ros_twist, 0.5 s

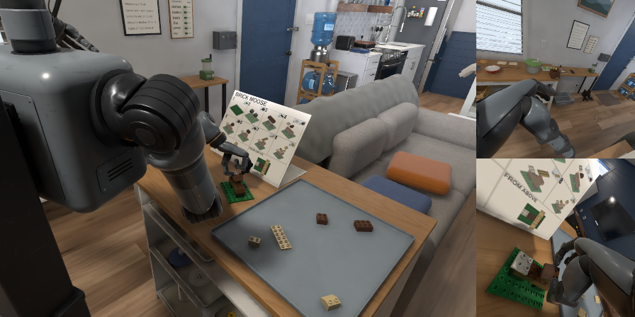R 520 -172 78, -23 -23 -95, 51 -86 8, 14, tips 16 25 109, 26 65 109, 6 45 63, -14 43 56. L 440 349 467, 66 -33 -67, -41 -91 5, 96, tips 17 13 122, 29 -106 123, 6 -107 125, -18 -107 121. Base. Camera -263 -501 617, 81 34 -48, 41 -91 4

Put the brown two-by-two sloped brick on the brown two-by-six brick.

right_twist: {linear: {x: 0.008, y: 0.005, z: 0.000}, angular: {x: 0.32, y: -0.11, z: 0.03}}
right_gripper: {position: 0.000}
right_thumb: {thumb_x: 0.000, thumb_y: 0.000, thumb_z: 0.000}
right_index: {index_x: 0.000, index_y: 0.000, index_z: 0.000}
right_middle: {middle_x: 0.000, middle_y: 0.000, middle_z: 0.000}
right_ring: {ring_x: 0.000, ring_y: 0.000, ring_z: 0.000}
left_twist: {linear: {x: 0.000, y: 0.000, z: 0.000}, angular: {x: 0.00, y: 0.00, z: 0.00}}
left_gripper: {position: 0.096}
left_thumb: {thumb_x: 0.000, thumb_y: 0.000, thumb_z: 0.000}
left_index: {index_x: 0.000, index_y: 0.000, index_z: 0.000}
left_middle: {middle_x: 0.000, middle_y: 0.000, middle_z: 0.000}
left_ring: {ring_x: 0.000, ring_y: 0.000, ring_z: 0.000}
cmd_vel: {linear: {x: 0.000, y: 0.000}, angular: {z: 0.000}}
